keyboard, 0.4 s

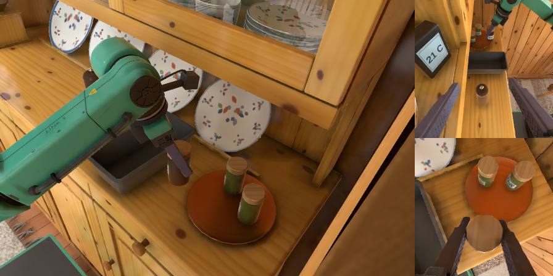R -18 408 405, 38 91 14, 35 -1 -94, 45. L -323 176 708, 57 66 -49, -60 -6 -79, 80. Camera 542, 5 65 76, 100 -8 0

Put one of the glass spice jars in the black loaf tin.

R> a63 r5 w65 q13 x10
